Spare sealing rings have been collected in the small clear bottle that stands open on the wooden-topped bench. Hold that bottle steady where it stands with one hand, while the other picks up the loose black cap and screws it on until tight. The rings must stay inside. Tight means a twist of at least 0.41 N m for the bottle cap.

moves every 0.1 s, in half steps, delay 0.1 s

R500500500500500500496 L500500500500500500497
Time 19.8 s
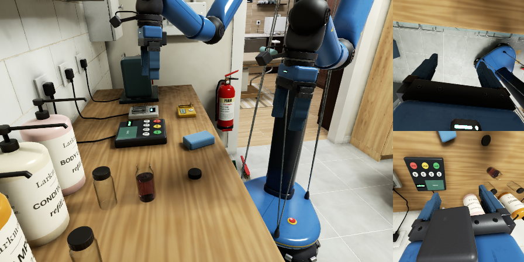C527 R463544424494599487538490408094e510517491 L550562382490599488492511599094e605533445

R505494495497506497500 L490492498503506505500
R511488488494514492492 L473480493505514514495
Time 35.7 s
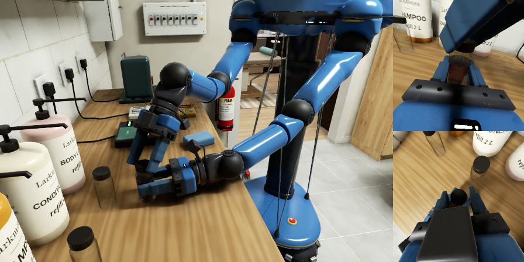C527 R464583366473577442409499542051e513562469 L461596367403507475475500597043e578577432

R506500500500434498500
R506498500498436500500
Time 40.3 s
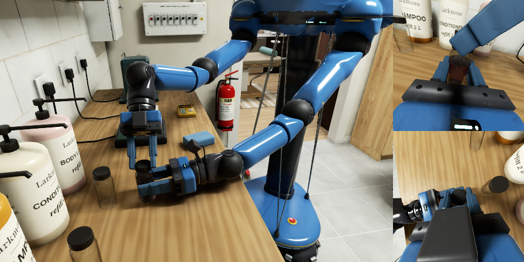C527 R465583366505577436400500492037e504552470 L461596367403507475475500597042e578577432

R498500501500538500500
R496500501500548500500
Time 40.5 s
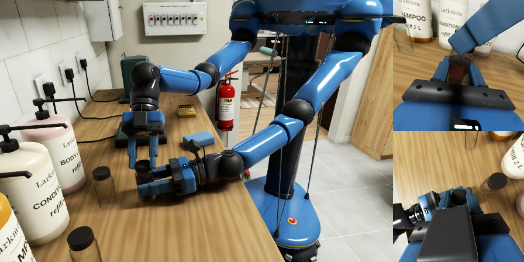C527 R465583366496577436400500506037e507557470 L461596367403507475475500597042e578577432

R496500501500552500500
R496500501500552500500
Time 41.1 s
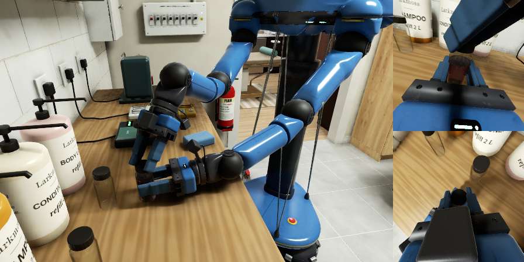C527 R464583366463577448419500558037e515562467 L461596367403507475475500597042e578577432

R497500503500542500500
R497500503500530500514
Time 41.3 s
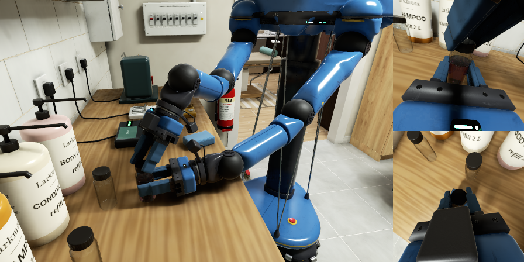C527 R464583366454577455431500572037e518559465 L461596367403507475475500597042e578577432

R500500502500514500500
hold
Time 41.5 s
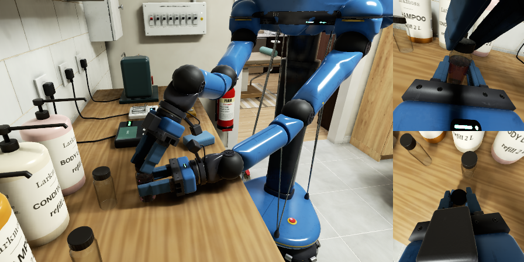C527 R464583367450577460438500578037e520555463 L461596367403507475475500597042e578577432

hold
hold
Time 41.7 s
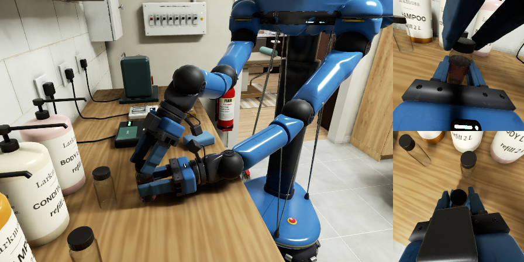C527 R463583367450577460438500578051e520555463 L461596367403507475475500597042e578577432

hold
R500500498500498500500
R500500498500486500500
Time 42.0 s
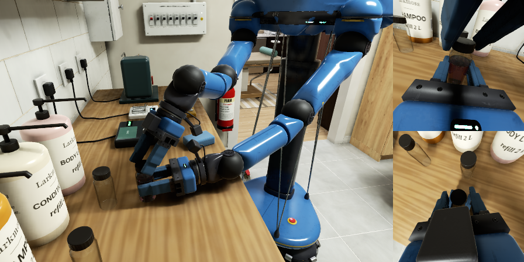C527 R464583367450577460438500578051e520555463 L461596367403507475475500597042e578577432

R502498499500470500500
R502500499500454500500
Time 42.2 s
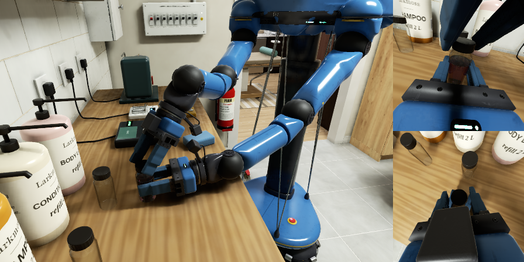C527 R464583366453577456432500573051e519558465 L461596367403507475475500597042e578577432

R503500497500440500500
R502500499500434500500
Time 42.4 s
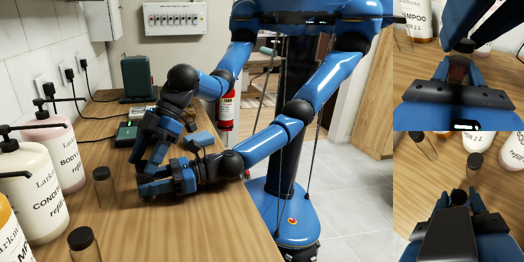C527 R464583366462577448419500558051e515562467 L461596367403507475475500597042e578577432

R505498497498434500500
R507500498498434500500
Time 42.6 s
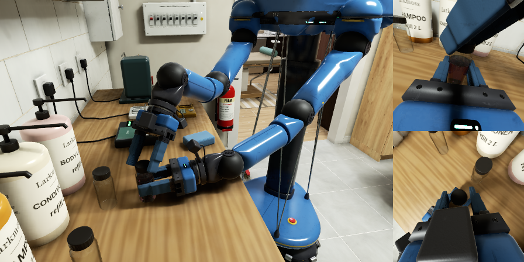C527 R464583366473577442409499542051e513562469 L461596367403507475475500597042e578577432

R506500500500436500500
R504498501500448498500
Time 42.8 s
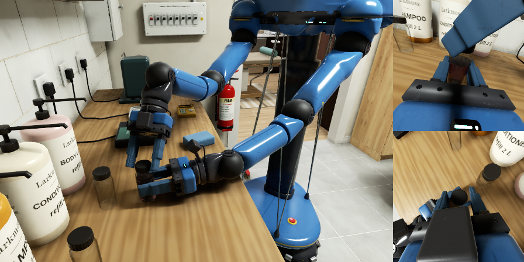C527 R465583366488577437402500518051e509560470 L461596367403507475475500597042e578577432

R502498500500464498460
R502498500500482500460
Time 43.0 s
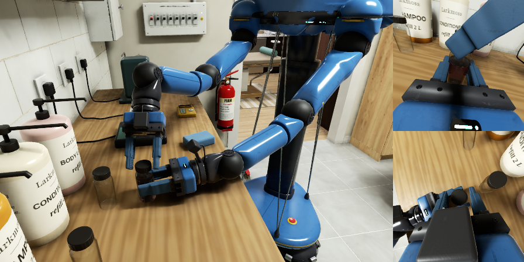C527 R465583366504577436400500494051e504551470 L461596367403507475475500597042e578577432

R500498500500494500460
R500500500500500500460
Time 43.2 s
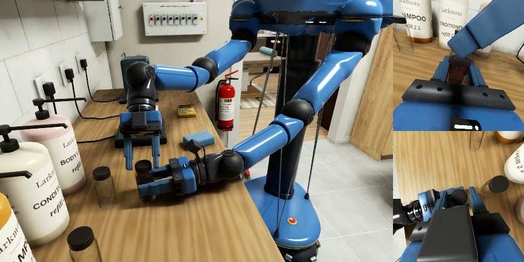C527 R466583366507577436401500489041e503549470 L461596367403507475475500597042e578577432

R500498500500500500462
hold
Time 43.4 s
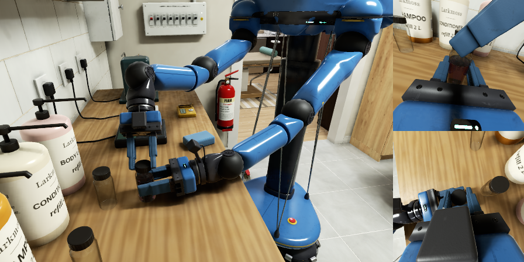C527 R465583366507577436401500489037e503549470 L461596367403507475475500597042e578577432

hold
hold
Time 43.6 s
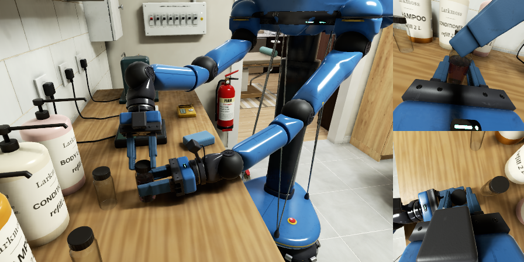C527 R465583366507577436401500489037e503549470 L461596367403507475475500597042e578577432

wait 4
R500498500500512500500
R500498502500526500500
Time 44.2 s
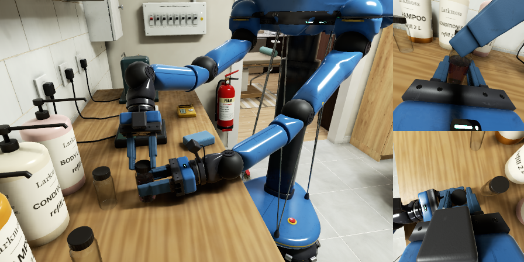C527 R465583366507577436401500490037e504551470 L461596367403507475475500597042e578577432

R498498501498538500500
R498498501498548500500
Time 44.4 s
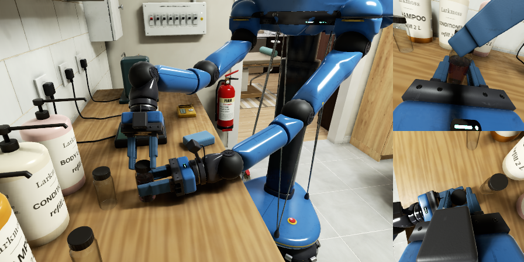C527 R465583366499577436400500502037e507557471 L461596367403507475475500597042e578577432

R498498501500552500500
R498498501500552500500
